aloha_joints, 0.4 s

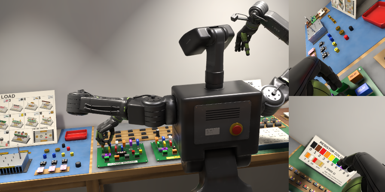R joints 132 57 -81 99 -85 102 -138, 423 -283 470, 0 0 -100, 100 0 0, 96, tips 15 -12 123, 21 106 124, 4 106 125, -13 107 122, -28 104 102. L joints 94 65 -113 114 58 -101 139, 408 410 64, 0 3 -100, -5 -100 -3, 10, tips 14 -34 123, 18 -59 125, 5 -59 124, -10 -42 58, -22 -41 52. Torso joints 445. Base. Camera -997 371 753, 94 -11 -31, -13 -99 -5
[1.635, 1.126, -1.970, 1.982, 1.004, -1.763, 2.422, 0.10, 0.014, -0.034, 0.123, 0.018, -0.059, 0.125, 0.005, -0.059, 0.124, -0.010, -0.042, 0.058, -0.022, -0.041, 0.052, 2.308, 1.002, -1.419, 1.723, -1.483, 1.787, -2.407, 1.00, 0.015, -0.012, 0.123, 0.021, 0.106, 0.124, 0.004, 0.106, 0.125, -0.013, 0.107, 0.122, -0.028, 0.104, 0.102, 0.445, 0.000, 0.000, 0.000]

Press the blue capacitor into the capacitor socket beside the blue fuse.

[1.644, 0.891, -1.965, 2.003, 0.964, -1.715, 2.334, 0.14, 0.014, -0.033, 0.124, 0.023, -0.061, 0.126, 0.006, -0.061, 0.125, -0.010, -0.042, 0.063, -0.021, -0.039, 0.058, 2.309, 1.002, -1.419, 1.723, -1.482, 1.787, -2.406, 1.00, 0.015, -0.012, 0.123, 0.021, 0.106, 0.124, 0.004, 0.106, 0.125, -0.013, 0.107, 0.122, -0.028, 0.104, 0.102, 0.445, 0.000, 0.000, 0.000]
